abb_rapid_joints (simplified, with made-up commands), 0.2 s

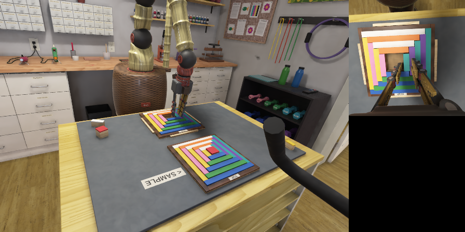R joints -14 10 47 96 1 35 4, 456 110 925, -13 -2 -99, -16 99 0, 29. Torso joints 309. Base. Camera 1253 -233 1322, -83 34 -44, 34 94 9
MoveAbsJ [-14.0,9.5,46.8,96.4,1.1,34.7,3.6], v10, fine, tool0;
g_MoveTo 29.5;
Set_torso [309.2];
Set_base [0.0,0.0,0.0];

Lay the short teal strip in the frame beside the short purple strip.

MoveAbsJ [-14.2,9.3,46.5,96.4,0.9,35.3,3.3], v20, fine, tool0;
g_MoveTo 29.8;
